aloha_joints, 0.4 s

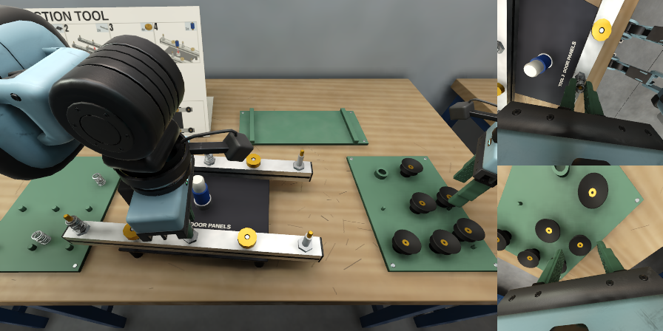R joints 117 74 -87 110 -90 92 -17, 453 -407 916, 0 0 -100, 80 -60 0, 60. L joints 125 31 -83 129 100 -95 13, 352 91 973, 0 0 -100, -100 -7 0, 16. Torso joints 384. Base. Head 0 50. Camera 200 0 1282, 65 0 -76, 0 -100 0
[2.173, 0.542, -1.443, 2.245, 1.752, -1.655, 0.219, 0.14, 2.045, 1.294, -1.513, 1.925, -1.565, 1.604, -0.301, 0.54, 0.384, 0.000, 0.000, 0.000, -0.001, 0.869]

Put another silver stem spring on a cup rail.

[2.143, 0.544, -1.467, 2.257, 1.707, -1.639, 0.223, 0.28, 2.045, 1.294, -1.513, 1.925, -1.565, 1.604, -0.301, 0.54, 0.384, 0.000, 0.000, 0.000, -0.001, 0.870]
